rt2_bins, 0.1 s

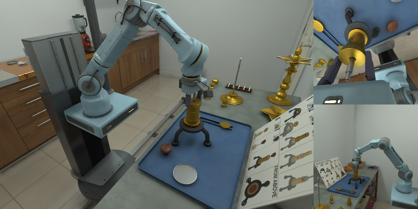R 580 38 200, 0 1 -100, -29 -96 -1, 59. Base. Camera 786 -509 552, -46 71 -52, 85 53 -3

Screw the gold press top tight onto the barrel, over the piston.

0 126 129 128 128 129 109 81 128 128 128
